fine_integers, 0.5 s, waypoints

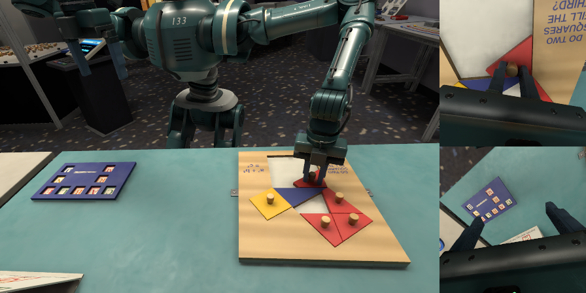R 415 30 316, 0 0 -100, 0 100 0, 110. L 285 514 24, 1 1 -100, -4 100 1, 24. Base. Camera 768 501 449, -72 -38 -57, -42 91 -8
41531,2974,31640,15,31412,11,11000,28529,51439,2414,-628,31317,112,2419,0,0,0

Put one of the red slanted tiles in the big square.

41545,2987,31632,15,31414,8,11000,28487,51390,3973,-628,31380,-1,3619,-1,2,0
